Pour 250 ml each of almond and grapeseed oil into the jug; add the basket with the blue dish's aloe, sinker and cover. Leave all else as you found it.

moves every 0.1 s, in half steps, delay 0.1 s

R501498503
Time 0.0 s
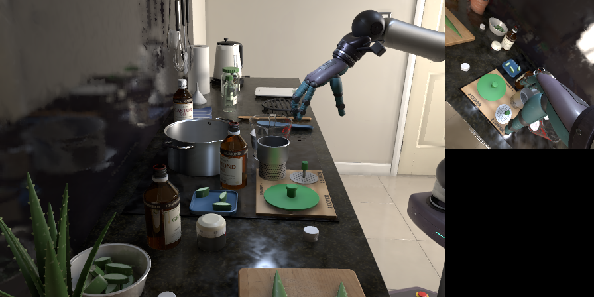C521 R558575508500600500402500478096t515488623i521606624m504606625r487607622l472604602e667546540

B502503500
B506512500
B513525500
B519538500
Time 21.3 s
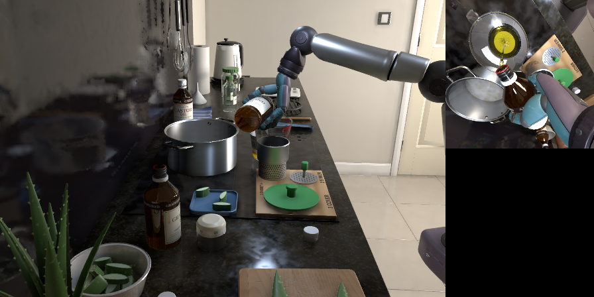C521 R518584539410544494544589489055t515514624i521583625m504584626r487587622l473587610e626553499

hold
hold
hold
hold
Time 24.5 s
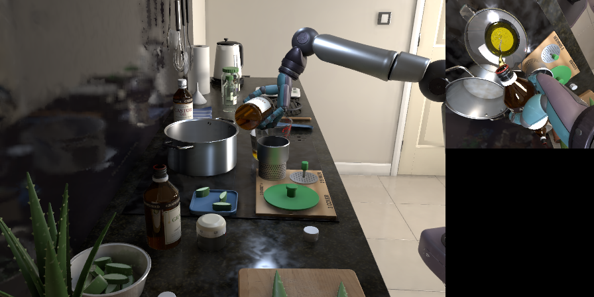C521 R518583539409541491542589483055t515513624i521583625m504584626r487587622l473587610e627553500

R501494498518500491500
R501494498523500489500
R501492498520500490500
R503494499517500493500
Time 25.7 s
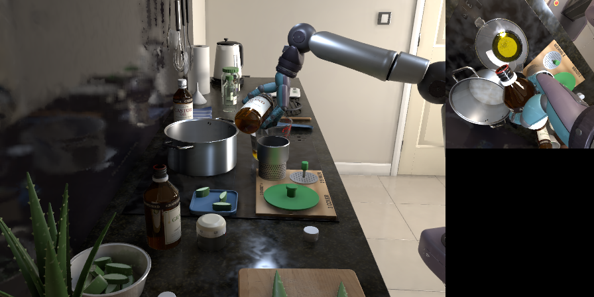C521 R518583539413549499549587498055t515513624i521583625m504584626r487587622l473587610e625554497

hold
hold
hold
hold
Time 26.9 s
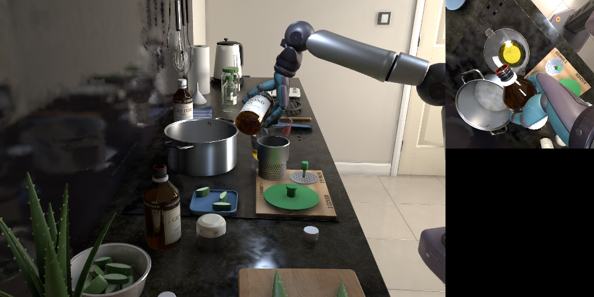C521 R519582540417555508556582513055t515513624i521582625m504584626r487587622l473587610e623554494

R503478503542500483500
R498484495542500483500
R491488484544500483500
R481496470544500488500
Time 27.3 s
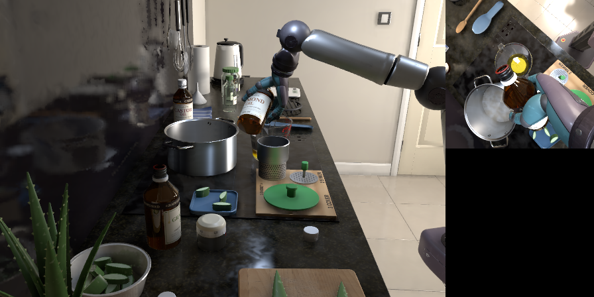C521 R519579541423560523564570532055t515513624i521582625m504584626r487587622l473587610e620555489

R474500459546500490500
R468502451545500492500
R467500448544500490500
R466500450541502485500e455532459
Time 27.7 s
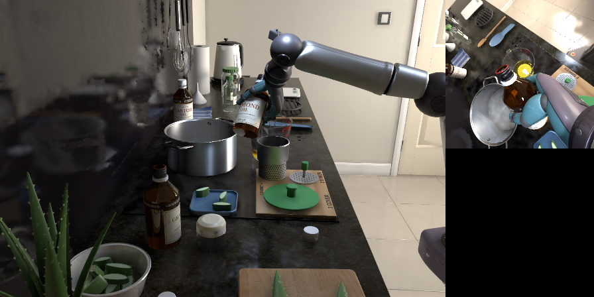C521 R515579535427557538568554549055t515513624i521582625m504584626r487587622l473587610e617557481

R470500454539508480500e438546464
R470500458535514478500
R473504461534518476500
R474520464532520475500
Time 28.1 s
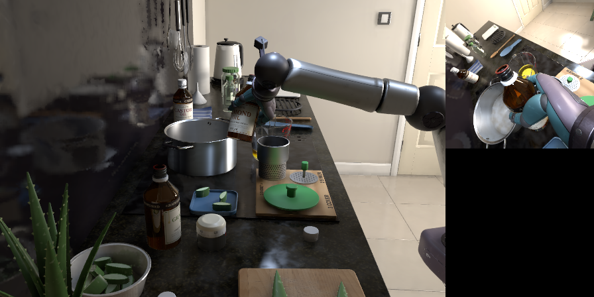C521 R509579528435554554575534557055t515513624i521582625m504584626r487587622l473587610e608564475

R476542466532520475500
R476572466532520475500
R478594467531520477500
R480600472526518479500
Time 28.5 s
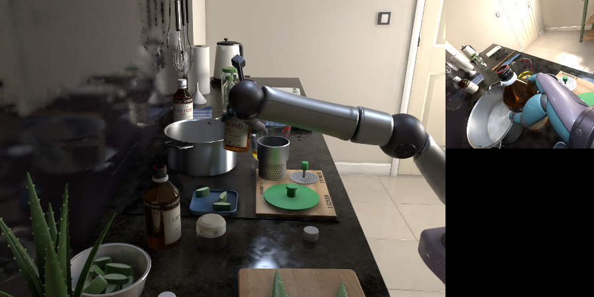C521 R505585522450550570585511552055t515513624i521582625m504584626r487587622l473587610e594579470

R486594480520514486500
R493576489511508491500
R499560496
R503542499
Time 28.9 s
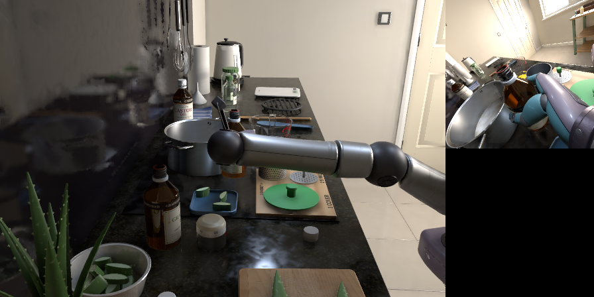C521 R502601518461545581589496545055t515513624i521582625m504584626r487587622l473587610e585592466

R504532501
hold
R504508501t502533492i500487499m500486497r500496500
R502500501t501511499i500496500m500495500r500499500
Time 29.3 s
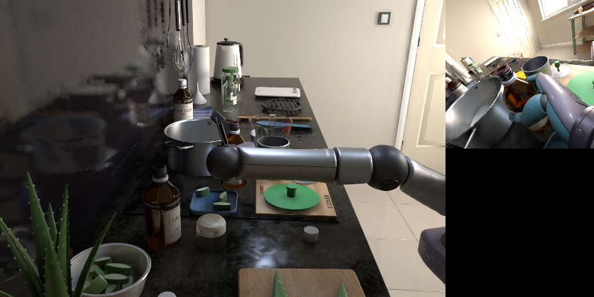C521 R502607518462544581589495544055t515513624i521582625m504584626r487587622l473587610e586593464

Rt500499500i500501500m500501500r500501500
Rt500497500i500503500m500503500r500504500l500503499
Rt500497500i500505500m500505500r500505500l500505498
Rt501484499i500517500m500516499r500515500l500511496
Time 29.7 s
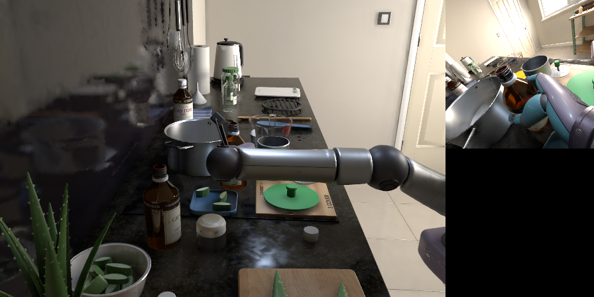C521 R502608518462544581589496544061t515509624i521584625m504586627r487588622l473587610e586593464

Rt501481499i500519500m500516499r500511500l499515494
Rt500486500i501516499m500508499l499511495
Rt500497500i501509498r500499499l499504498
Rl499500500
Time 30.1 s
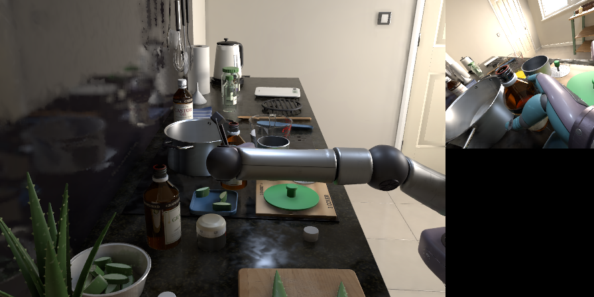C521 R502608518462544581589496544096t515492624i521604624m504601626r487601622l473599605e586593464

Ri500501500
Rt500501500i500496501
Ri500494502
Ri500493501
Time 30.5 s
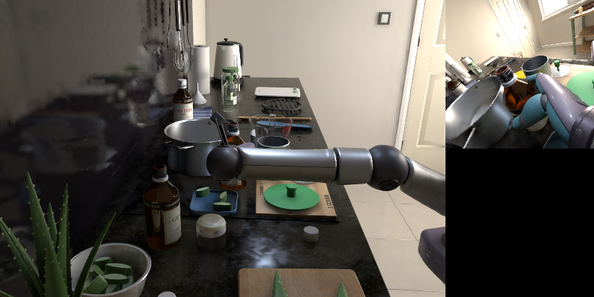C521 R502608518462544581589496545093t515494624i521606624m504599626r487599621l473597606e586593464

Ri500494501
hold
Ri500499500
hold
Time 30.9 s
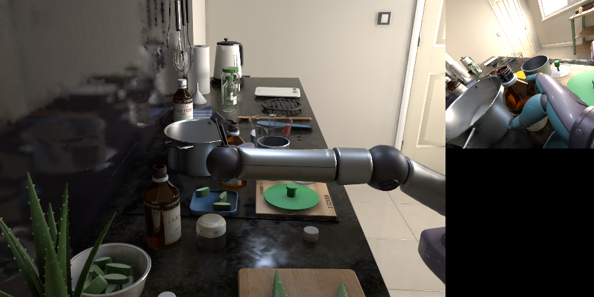C521 R502608518462544581589496544089t515494624i521599625m504599626r487599621l472597606e586593464

hold
hold
hold
R503498503
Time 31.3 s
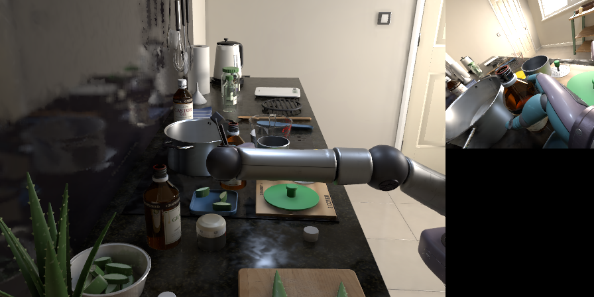C521 R502608518462544581589495544089t515495624i521598625m504599626r487599621l472597606e586593464

hold
hold
R501500503
hold
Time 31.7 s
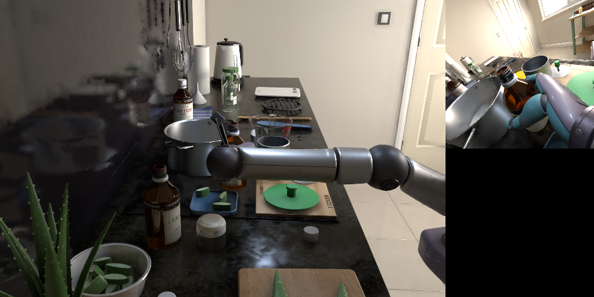C521 R503608518462544581589495544089t515495624i521598625m504599626r487599621l472597606e586593464

hold
hold
R508490488
R516482472
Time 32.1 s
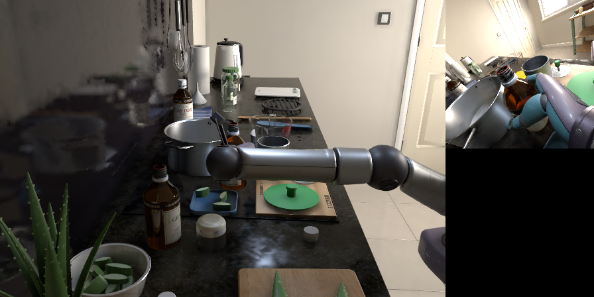C521 R502608518462544581589495544089t515495624i521598625m504599626r487599621l472597606e585593464

R525468453504498501500
R530458443506494500500
R537442430512488502500
R539434418515482501500
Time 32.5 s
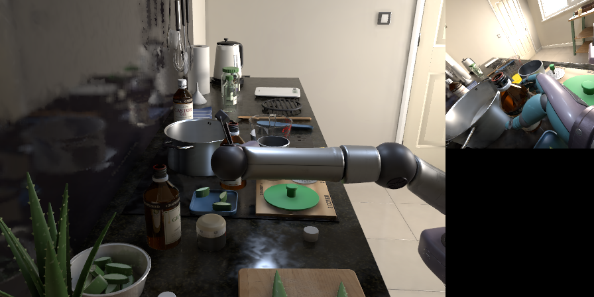C521 R505603512461543581589495546089t515495624i521598625m504599626r487599621l472597606e589589460

R526442412514472503500
R507462413508464501500
R487484421503458499500
R474496430499454497500e546466482
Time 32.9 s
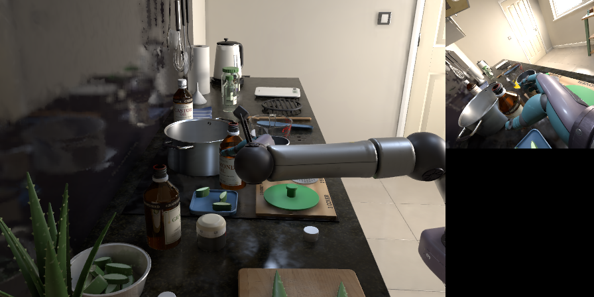C521 R509594497449537578581492558089t515495624i521598625m504599626r487599621l472597606e601580451

R468504434497454497500e541468491
R467506436497454497500
R467508438497454497500
R467508438497454497500
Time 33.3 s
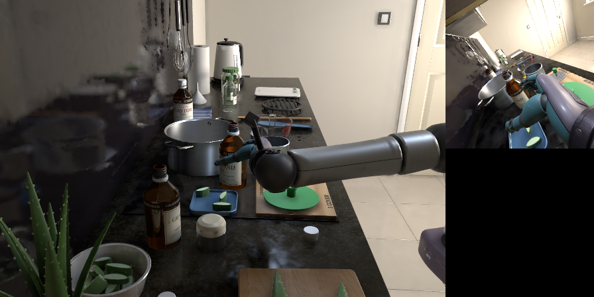C521 R503594485431538561563491577089t515495624i521598625m504599626r487599621l472597606e608575448

R466506440497454497500
R466506440495454496500
R466506440495454496500
R466506440495454496500
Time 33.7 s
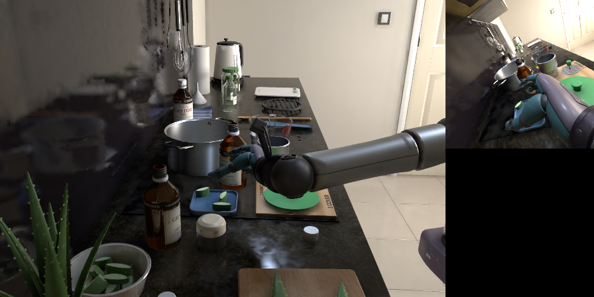C521 R497596473418541540540491591089t515495624i521598625m504599626r487599621l472597606e614570448

R464506439497454497500
R464508439497454497500
R464506439497454497500
R465506441497456497500
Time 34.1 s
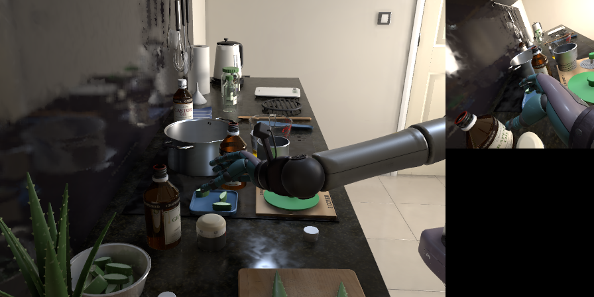C521 R490597461411543516514493599089t515495624i521598625m504599626r487599621l472597606e617567449

R470504452497464497500
R477504462496472499500
R486502478
hold
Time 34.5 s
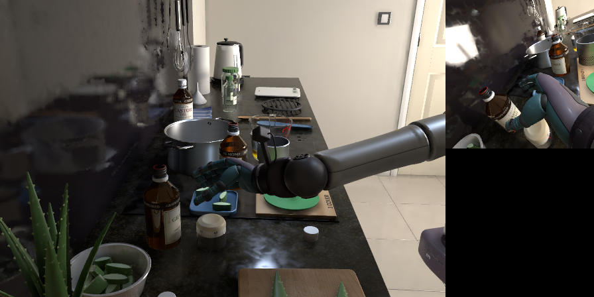C521 R484598451411545495492494600089t515495624i521598625m504599626r487599621l472597606e617566451

R500498500
hold
hold
hold
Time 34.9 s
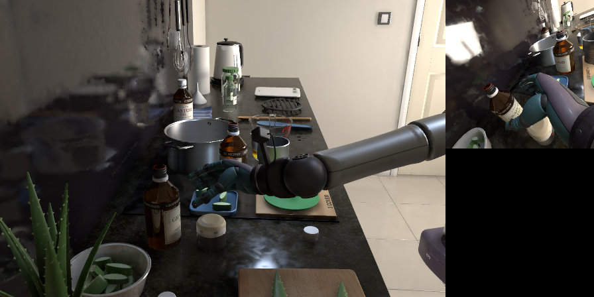C521 R483598450411545492489495599089t515495624i521598625m504599626r487599621l472597606e617566451

hold
R487506502
R470514500
R450526498
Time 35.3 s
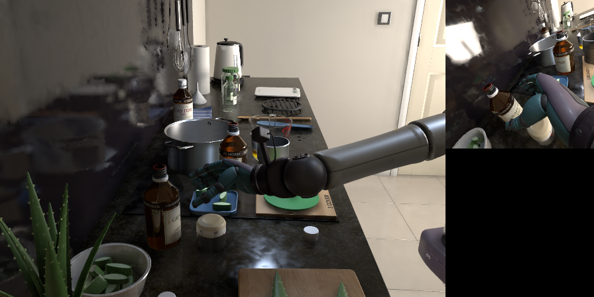C521 R483598450411545492489495599089t515495624i521598625m504599626r487599621l472597606e617566451

R439532498
R436532497
R437530499
R448526499
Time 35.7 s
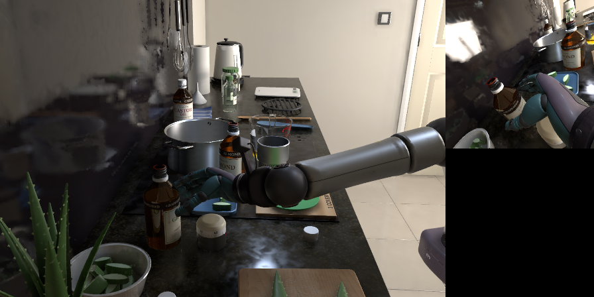C521 R473604449411545492489495599089t515495624i521598625m504599626r487599621l472597606e608574450

R456522498500498500500
R465518498
R470514500
R480510502
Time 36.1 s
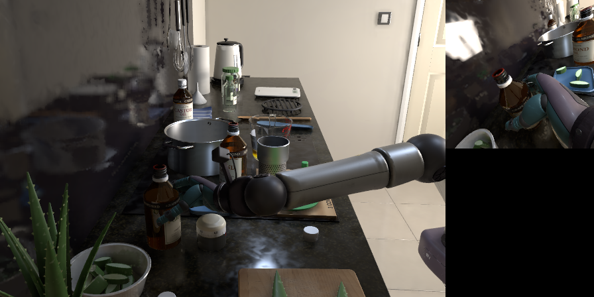C521 R465608448411545492488495599089t515495624i521598625m504599626r487599621l472597606e600582450

hold
hold
R501498503t500506500i500495500m500496500r500494500l500495502
hold
